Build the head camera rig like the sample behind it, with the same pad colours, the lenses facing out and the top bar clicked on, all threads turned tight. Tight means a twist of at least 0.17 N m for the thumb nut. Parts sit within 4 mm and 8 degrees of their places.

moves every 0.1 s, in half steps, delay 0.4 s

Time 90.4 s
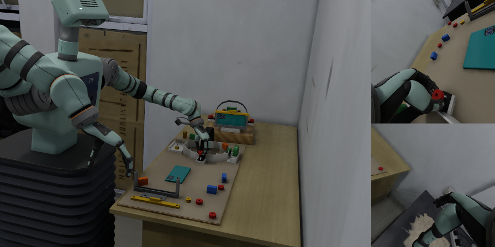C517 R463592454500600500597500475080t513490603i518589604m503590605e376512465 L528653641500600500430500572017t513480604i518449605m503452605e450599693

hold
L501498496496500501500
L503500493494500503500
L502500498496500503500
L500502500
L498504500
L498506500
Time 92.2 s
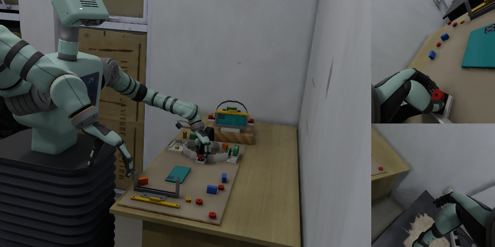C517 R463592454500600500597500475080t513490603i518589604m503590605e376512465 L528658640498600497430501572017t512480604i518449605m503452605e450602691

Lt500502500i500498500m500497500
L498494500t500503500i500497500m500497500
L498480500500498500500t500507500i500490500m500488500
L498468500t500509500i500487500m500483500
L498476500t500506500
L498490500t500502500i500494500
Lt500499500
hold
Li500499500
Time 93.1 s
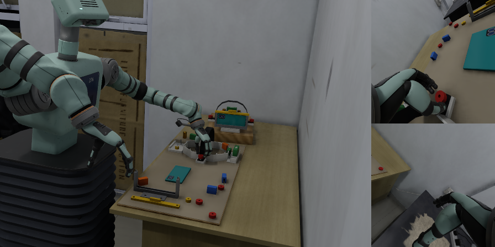C517 R463592454500600500597500475080t513490603i518589604m503590605e376512465 L528654640498600497430501571036t512488604i518439605m503440605e450600693

L498496500e492528489
Le484554476
Le483562468
Le486560464
Le492542471
hold
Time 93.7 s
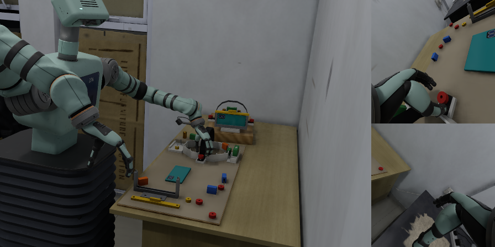C517 R463592454500600500597500475080t513490603i518589604m503590605e376512465 L528653640498600497430501571044t512489604i518433605m503432605e450602692

hold
hold
L497466507500484500500
L494434515500470500500
L491414522502468500500
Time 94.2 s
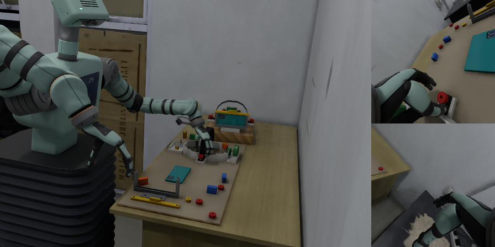C517 R463592454500600500597500475080t513490603i518589604m503590605e376512465 L528653640498600497430501571044t512489604i518433605m503432605e446614685

L490406530502468500500e493454533
L485418551500466500500
L482436571500466500500
L477462586500468500500
L474486597500468500500
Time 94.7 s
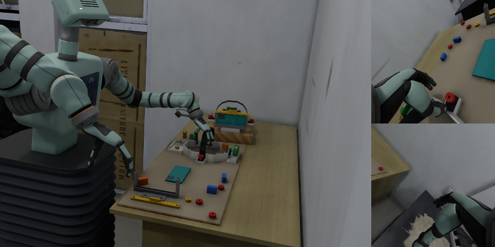C517 R463592454500600500597500475080t513490603i518589604m503590605e376512465 L528644642499600497420501560044t512489604i518433605m503432605e445607690

L475496601502466500500e443498513
L475498601502466500500e448504506
L475500601502468502500e452500505
L473500603502468502500e456498505
L473502603502466500500e462500502
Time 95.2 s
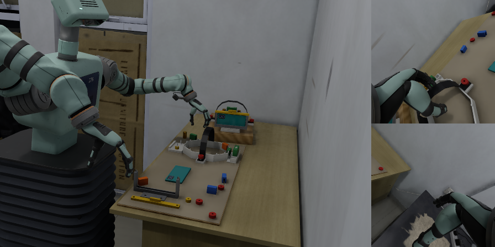C517 R463592454500600500597500475080t513490603i518589604m503590605e376512465 L523628660500600497405501533044t512489604i518433605m503432605e434598699

L475508601502466500500e467504499
L476526595502466502500e473514494
L477544586502466502500
L480556570502466500500
L486562553502468500500
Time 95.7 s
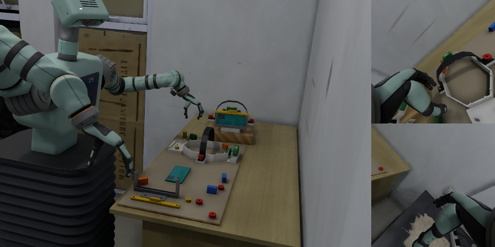C517 R463592454500600500597500475080t513490603i518589604m503590605e376512465 L517628688500600498400500502044t512489604i518433605m503432605e421598700

L488558542502468502500
L489550534502468502500
L493540521502476500500
L495530509502486500500
L497514505502492500500
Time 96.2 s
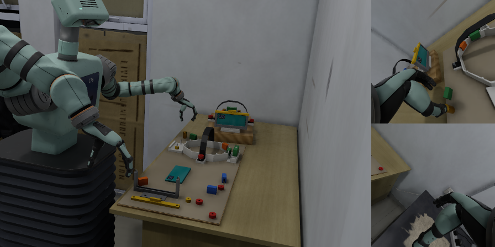C517 R463592454500600500597500475080t513490603i518589604m503590605e376512465 L511640712501600499405500467044t512489604i518433605m503432605e416604697

L498502500
hold
hold
hold
L498512498500502500500t500495500i500505500m500505500
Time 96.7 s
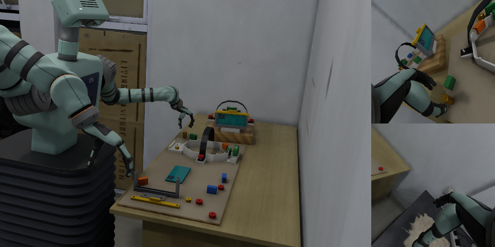C517 R463592454500600500597500475080t513490603i518589604m503590605e376512465 L510650718500600500414500450044t512489604i518433605m503432605e416609694

L500526498
L500528500t500495500m500505500
L498524500t500496500i500504500m500505500
L498516500t500496500i500504500m500505500
L498508500t500496500m500505500
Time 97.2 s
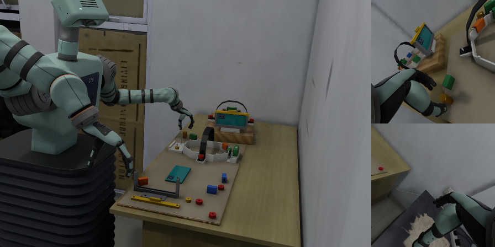C517 R463592454500600500597500475080t513490603i518589604m503590605e376512465 L510652717500600500413500450040t512487604i518435605m503434605e416610694

Lt500496500i500504500m500505500
Lt500496500m500505500
Lt500496500i500504500m500505500
Lt500496500i500504500m500505500
Lt500496500m500505500
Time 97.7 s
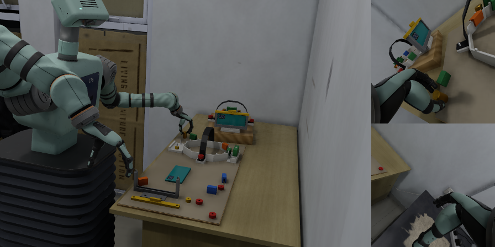C517 R463592454500600500597500475080t513490603i518589604m503590605e376512465 L510658718500600500413500450027t513481604i518441605m503442605e417612692

Lt500496500i500504500m500505500
Lt500501500i500504500m500506500
Lt500501500m500500499
Lt500495499i500501500m500501499
Lt501488497i500502499m500502498
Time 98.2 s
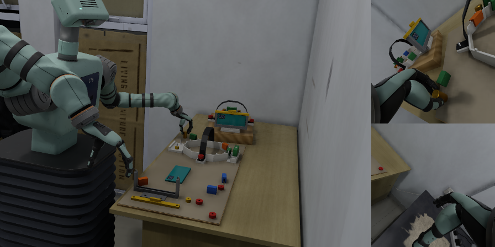C517 R463592454500600500597500475080t513490603i518589604m503590605e376512465 L510658718500600500413500450017t513477605i518446605m503449606e417612692

L498494498t501487497i500503499
L498480498t501490498
L498462500i499506498m501504499
L498442500t500492498
L496424501e498472516
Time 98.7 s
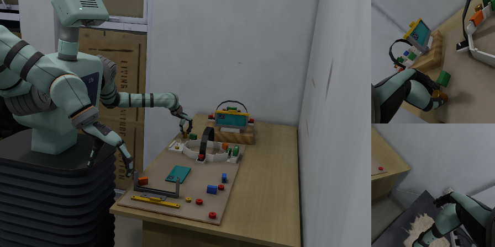C517 R463592454500600500597500475080t513490603i518589604m503590605e376512465 L510658718500600500413500450014t513476605i518448605m503451605e417612692

L498406500t500489497i500507498m500505498
L500398498500502500500t500488497
L505398491500510500500t500487496i500508497
L515404478500518500500
L533436453500522500500
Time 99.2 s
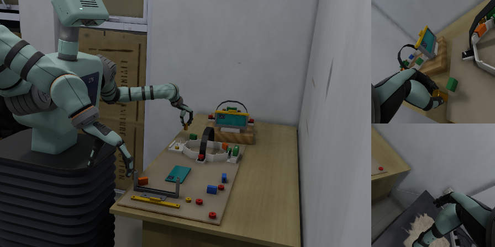C517 R463592454500600500597500475080t513490603i518589604m503590605e377512465 L510644718500600500413500450013t513475605i518447605m504451606e416608695

L554470431500522500500
L563490422500522500500
L565496418500524500500e564498494
L565496418498524500500e567502490
L565494418498524498500
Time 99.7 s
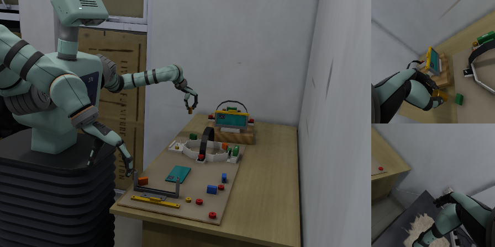C517 R463592454500600500597500475080t513490603i518589604m503590605e377512465 L515622710500600500407500462012t513474604i518448605m503451606e420595701

L563496418500524498500
L565496418500524498500
L564496416498524498500
L564496416498526498500e577514460
L565496418500526498500e578518452
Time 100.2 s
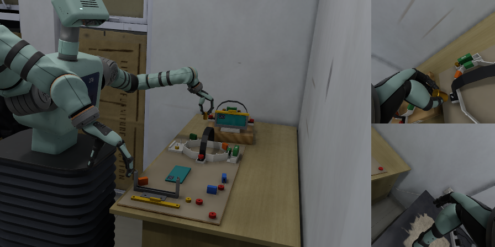C517 R463592454500600500597500475080t513490603i518589604m503590605e376512465 L534622688500600500401500484012t513474604i518448605m503451606e438594700

L566496415500524498500e577516446
L564498416498524498500
L563502418498524498500
L549530434500524498500
L533560453500522498500
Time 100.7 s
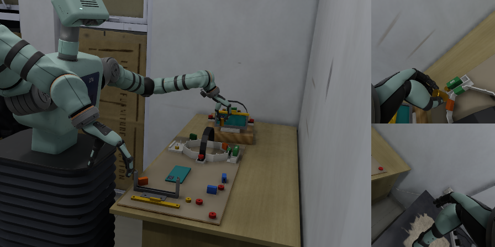C517 R463592454500600500597500475080t513490603i518589604m503590605e376512465 L550622668500600500400500505012t513474604i518448605m503451606e459595691

L517578475
L505580491
L498574500
L496560501
L498544498
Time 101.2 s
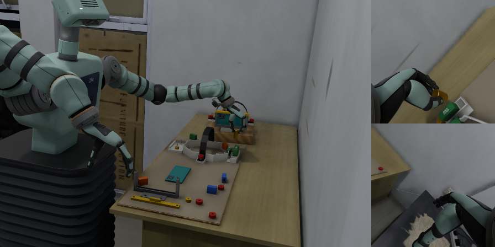C517 R463592454500600500597500475080t513490603i518589604m503590605e376512465 L565631648500600500404500527012t513474604i518448605m503451606e474599676

L498530498
L498516498
hold
hold
hold
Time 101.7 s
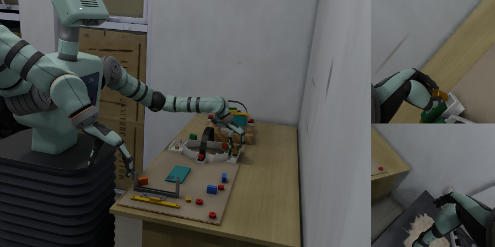C517 R463592454500600500597500475080t513490603i518589604m503590605e376512465 L566648648500600500404500527012t513474604i518448605m503451606e472607672

hold
L496496503504500497500
L492498503506500497500
L494500501504500497500
L496502501
L498504500
L498506500
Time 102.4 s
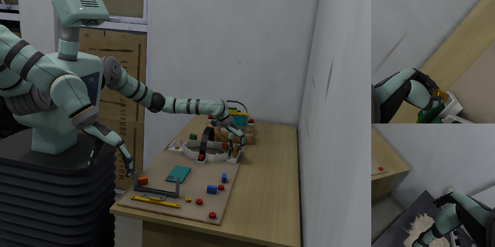C517 R463592454500600500597500475080t513490603i518589604m503590605e376512465 L566650648501600501404501527012t513474604i518448605m503451606e472608672

L498506500
L498506502
hold
L498498500
hold
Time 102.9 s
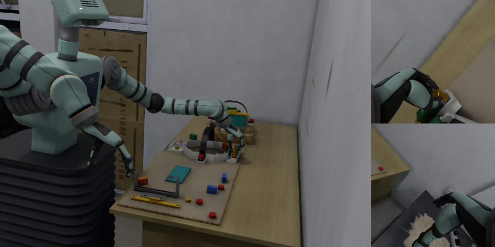C517 R463592454500600500597500475080t513490603i518589604m503590605e376512465 L565651648502600502404501527012t513474604i518448605m503451605e471609672

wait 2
L498508500
L498518500
L498516500
L498508500
hold
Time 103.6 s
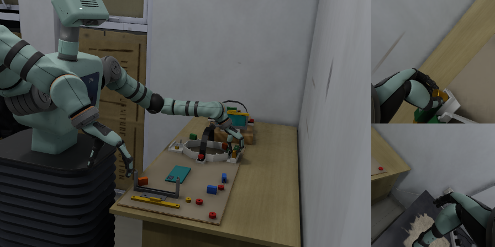C517 R463592454500600500597500475080t513490603i518589604m503590605e376512465 L565653649502600502404501527012t513474604i518448605m503451605e471609671

hold
hold
Lt501494498i499504499m500503499
Lt500499500i500501500m500501500
Lt500501500i500499500m500499500
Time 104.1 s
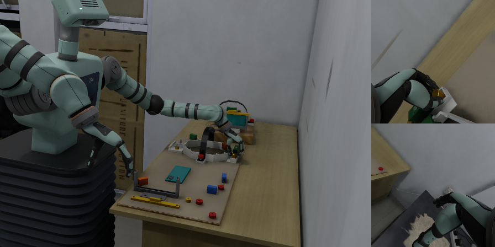C517 R463592454500600500597500475080t513490603i518589604m503590605e376512465 L565657648502600502404501527012t513474604i518448605m503451605e471610670

Lt500501500i500498500m500498500
Lt500502500i500497500m500497500
L498492500t500502500i500497500m500497500
L498478498500502500500t500508500i500492500m500487500
L495462495500506500500t500512500i500486500m501480499
L486456476500514500500i500489500m500485499
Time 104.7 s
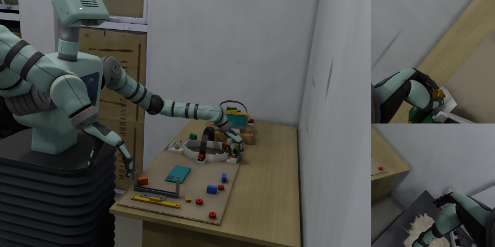C517 R463592454500600500597500475080t513490603i518589604m503590605e376512465 L565657648502600502404501527016t513477605i518446605m503450606e471610670

L473462454500522500500i500495500m500493500
L461476429500524500500m500500501
L450490410500526502500m500501500
L447496403498526502500i499500500e494522485
L447498401498526502500
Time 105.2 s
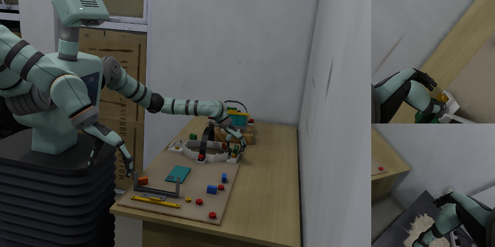C517 R463592454500600500597500475080t513490603i518589604m503590605e376512465 L564650646502600503405501532041t513487605i518433605m503432605e471609672

L447498403498526502500
L447498403498526502500
L447498401498526500500
L447498403498526500500
L447498403498526502500
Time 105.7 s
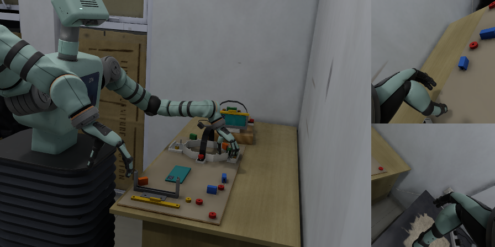C517 R463592454500600500597500475080t513490603i518589604m503590605e376512465 L551647622502600502416500554044t513489605i518433605m503432605e468612671

L447496405500526502500e514518456
L447496405498526500500
L447498405498526502500
L449496404500526502500
L450496406498526500500
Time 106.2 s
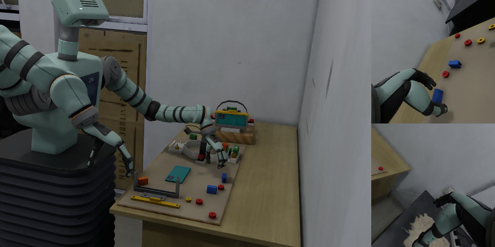C517 R463592454500600500597500475080t513490603i518589604m503590605e376512465 L539648598502600502430500571045t513490605i517433605m503432605e470616663

L450498412498526500500
L456502420498526502500
L464512437498526502500e505508451
L473522454498524500500
L481528470498518500500
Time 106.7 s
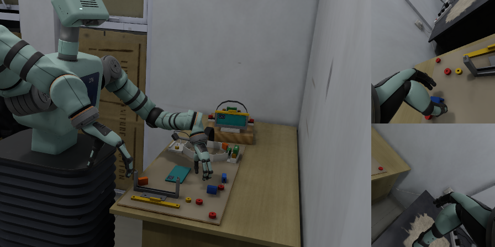C517 R463592454500600500597500475080t513490603i518589604m503590605e376512465 L523648569501600501452500588045t513490605i517433605m503432605e475620649

L490526487500512500500
L495514497
hold
hold
hold
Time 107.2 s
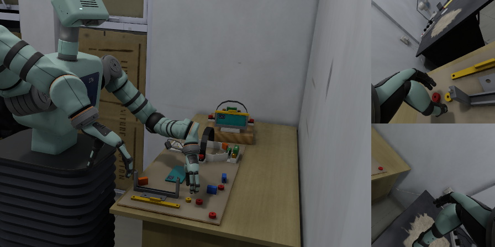C517 R463592454500600500597500475080t513490603i518589604m503590605e376512465 L514653552500600500472500596045t513490605i517433605m503432605e476622638

hold
hold
hold
L499498504
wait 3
L501512504498500500500t500495500i500505500m500505500
L501526504
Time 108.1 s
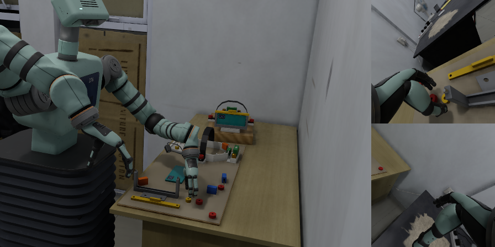C517 R463592454500600500597500475080t513490603i518589604m503590605e376512465 L514655552500600501475499597045t513490605i517433605m503432605e475622638

L498528502t500495500i500505500
L498526502t500495500i500505500m500505500
L498518500t500495500i500504500m500505500
L498508500t500495500i500505500
L498502502t500495500i500504500m500505500
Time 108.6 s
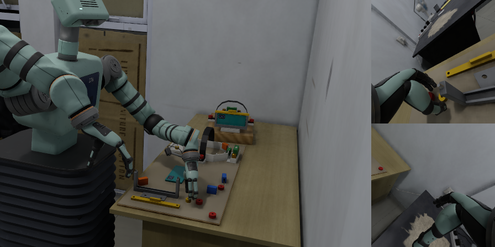C517 R463592454500600500597500475080t513490603i518589604m503590605e376512465 L514658552500600500475500597038t513487605i517436605m503436605e474623638

Lt500495499i500504500m500504500
Lt500495499i500505500m500505500
Lt500495500m500505500
Li500505500m500505500
Lt500497500i500505500m500505500
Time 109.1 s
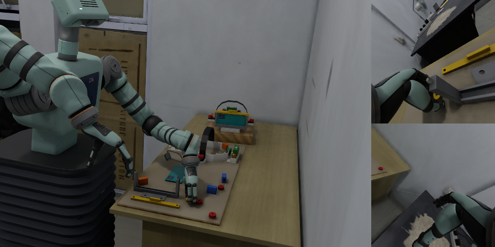C517 R463592454500600500597500475080t513490603i518589604m503590605e376512465 L514663552500600500474500597025t513480605i517443605m503442605e472625637

Lt500501500i501500500m500505500
Lm500505500
L498498502t500497499i500503499m500500499
Lt500492498i499507498m500500499
L498494502t501487497i499509498m500501499
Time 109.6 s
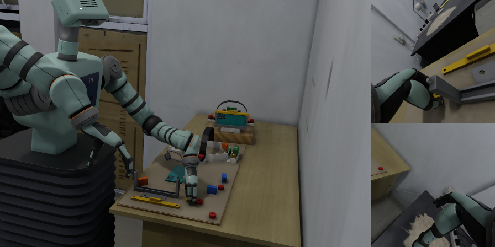C517 R463592454500600500597500475080t513490603i518589604m503590605e376512465 L514663552500600500474500597015t513476605i517447606m503449605e472625637

L498480502t501486496i500509497m500503499
L498462502t501491498i500507498m500502499
L499444506498498500500
L498434516500492500500
L495448547500482500500
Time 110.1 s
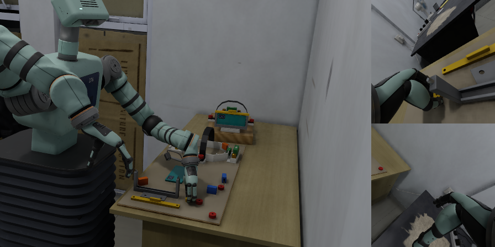C517 R463592454500600500597500475080t513490603i518589604m503590605e376512465 L514662552500600500474500597012t513474604i518448606m503451605e472625637

L493468578500470500500t501490497i499508497e475506562
L492486594500464502500t502489496i499509497e460512571
L492496598500464502500t502487496m500503499
L492498598500464500500
L492500596500464500500t502488497i500510497
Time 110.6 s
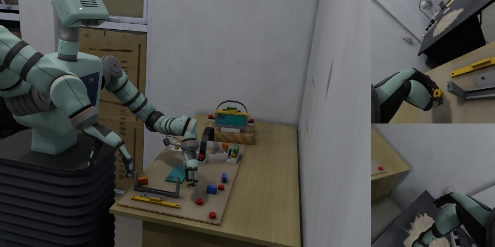C517 R463592453500600501597500475080t513490603i518589604m503590605e376512465 L514649559501600500465500594012t512474604i518448606m503452604e475621643

L492500596500464500500
L492498596500464500500e442496559
L490498598502464500500e442494555
L490500598502464500500e443490553
L492500596500464502500e443488549
